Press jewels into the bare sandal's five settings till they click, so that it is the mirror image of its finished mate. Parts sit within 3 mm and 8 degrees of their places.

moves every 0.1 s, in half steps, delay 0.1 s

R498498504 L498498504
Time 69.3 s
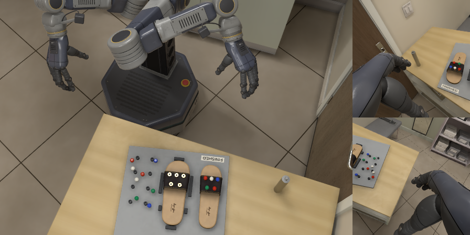C565 R416779417534594496466508407096t515488623i521606624m504606625r487607622l472604602e458771479 L536773400483595472435511576096t515512623i521394624m504394625r487393622l472396602e460741412

Lm500502500
Li498500500m500519499r500511501l500502501
R499500502 Li496500500m500544485r500542494l502524507
Li495500500m502555462r502563467l506554496
Lm502541456r503551448l507561468
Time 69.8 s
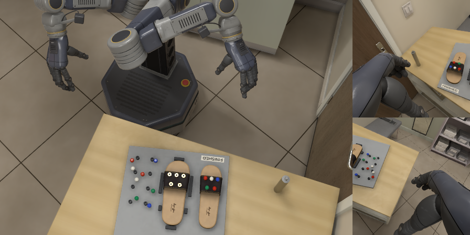C565 R416779417534594496466508407096t515488623i521606624m504606625r487607622l472604602e458771479 L536773400483595472435510576086t515512623i518395624m504428617r487423620l473411608e460741412

Li498500500m502518469l505539455
Ll501511465
Lm500501494l500499484
Lm500500495r500499495l500499494
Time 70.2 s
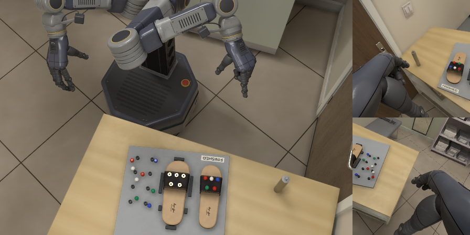C565 R416779417534594496466508406096t515488623i521606624m504606625r487607622l472604602e458771479 L536773400483595472435510576071t515512623i515395624m506457578r490461571l478462564e460741412

L501498503
L505496504499498497500
L512490508498494495500e504512495
L519484511497492492500e511520490
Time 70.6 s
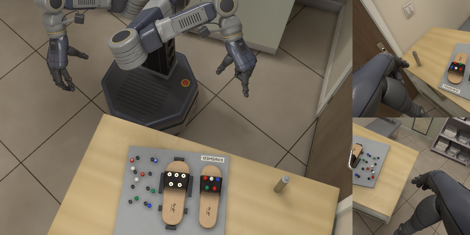C565 R416779417534594496466508407096t515488623i521606624m504606625r487607622l472604602e458771479 L537772400485595472435512575072t515512623i515394624m506457574r490460566l478461560e460741412

L529480513496490489500e517522486
L535474516496486485500e519528487
L539468520497484481500e527538484
L542462523496482479500e532544482
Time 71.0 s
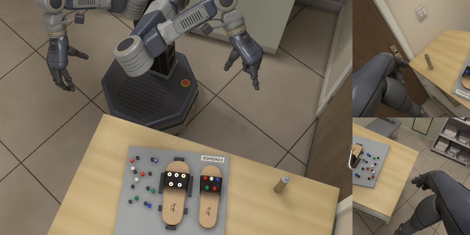C565 R416779417534594496466508407096t515488623i521606624m504606625r487607622l472604602e458771479 L546766403499595469429521567072t515512623i515394624m506457574r490460566l478461560e466748408

L543458526495482476500e535548481
L542452528494480473500e545554483
L540446529496480470500e552558486
L536444527498482466500e555562490
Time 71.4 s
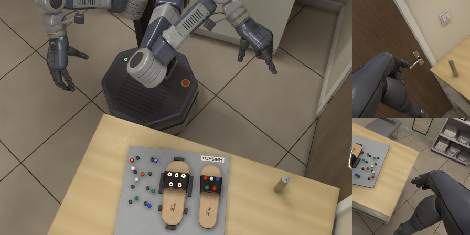C565 R416779417534594496466508407096t515488623i521606624m504606625r487607622l472604602e458771479 L555758408520592467426536556072t515512623i515394624m506457574r490460566l478461560e473756405

L531444525499484462500e562570495
L522444519502486461500e565574501
L512446512504488462500e571578508
L503450503504492462500e574576516
